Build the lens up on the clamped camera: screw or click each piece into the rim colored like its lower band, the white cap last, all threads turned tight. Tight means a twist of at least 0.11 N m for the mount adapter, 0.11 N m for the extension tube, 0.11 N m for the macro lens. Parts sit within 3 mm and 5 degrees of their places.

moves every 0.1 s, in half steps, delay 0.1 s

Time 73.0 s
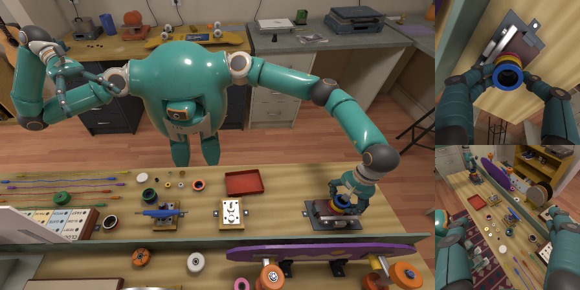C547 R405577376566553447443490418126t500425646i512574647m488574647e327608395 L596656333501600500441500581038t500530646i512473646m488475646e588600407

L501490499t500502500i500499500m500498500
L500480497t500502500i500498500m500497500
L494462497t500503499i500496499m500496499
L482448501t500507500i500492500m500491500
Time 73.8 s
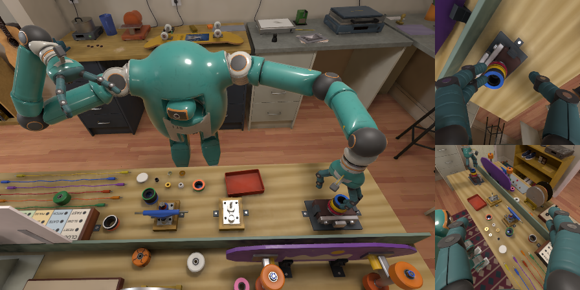C547 R405577376566553447443490418126t500425646i512574647m488574647e327608395 L581644334502600494436506576071t500545646i512457647m488457647e590596410

L381498516466454513500
L382500515461450520500i500499500
L382500515462450530500
L382500515466450537500
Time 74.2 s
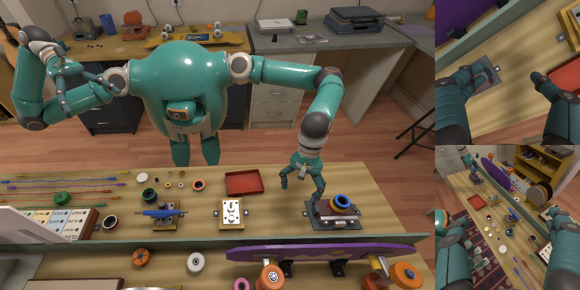C547 R405577376566553447443490418126t500425646i512574647m488574647e327608395 L555643337498595468413514547074t500547646i512455647m488455647e594595420

L382500515475452543500
L381502513485456545500
L382500512497458547500
L382500512507458548500
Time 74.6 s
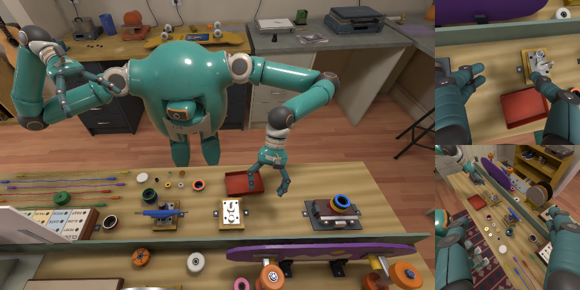C547 R405577376566553447443490418126t500425646i512574647m488574647e327608395 L529643340484585450402489514074t500547646i512455647m488455647e594601421

L382500512516458546500
L381502511523458542500
L381502511527460540500
L381500511530460538500
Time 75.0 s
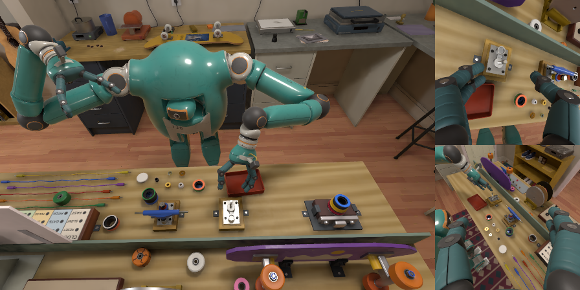C547 R405577376566553447443490418126t500425646i512574647m488574647e327608395 L502643343471584454411458480074t500547646i512455647m488455647e585614406

L381500511534458531500
L381500511540456522500
L379500509545456510500
L378500511547454500500e361482408
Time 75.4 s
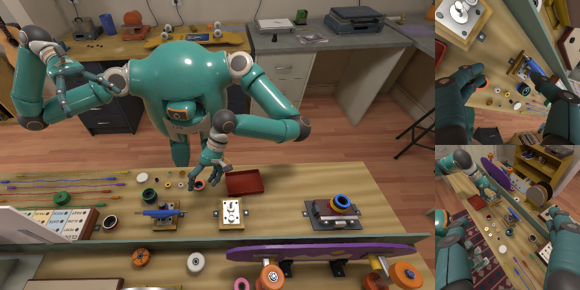C547 R405577376566553447443490418126t500425646i512574647m488574647e327608395 L476643345466588467434453442074t500547646i512455647m488455647e565623387

L378500511544452489500e361440414
L381502511542450480500e359414426
L379508509536448477500e352414447
L381518511528450477500e348430470
